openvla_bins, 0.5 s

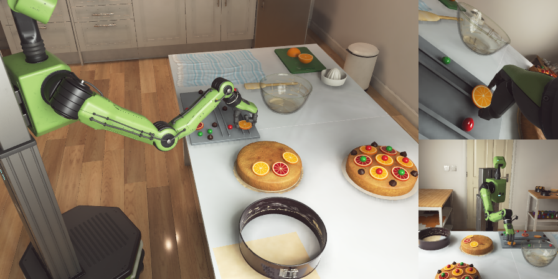R 150 -63 1533, 1 80 61, 97 -16 19, 35, tips 15 12 124, 15 80 126, 6 43 72, -10 40 64. Base. Camera 907, 0 -80 -61

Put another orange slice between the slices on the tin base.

128 116 118 128 128 128 51 128 128 128 128 128 128 128 128 127 128 129 127 128 128 128
